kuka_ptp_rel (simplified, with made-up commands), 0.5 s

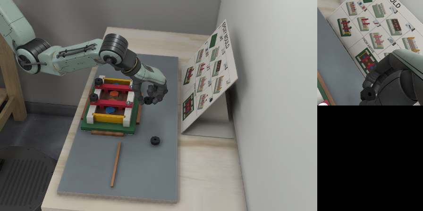R joints 27 33 86 28 -93 -43, 692 -195 133, 1 -1 -100, 92 40 1, 23, tips 20 34 149, 31 76 150, 8 77 149, -13 51 67. Torso joints 696. Base. Camera 681 -1146 892, 4 77 -64, 100 0 7

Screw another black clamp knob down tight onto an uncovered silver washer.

PTP_REL {A1 -7.59, A2 -9.72, A3 16.69, A4 -0.46, A5 -5.79, A6 4.02}
GRIP(8.2)
